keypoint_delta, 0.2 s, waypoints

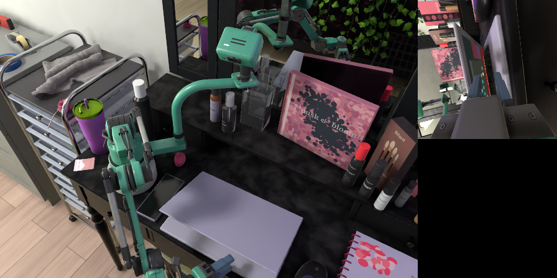R 41 761 337, 79 19 58, -10 98 -18, 24. Camera 807, 0 71 70, 100 0 0

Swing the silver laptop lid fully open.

R547505537504475506494540490
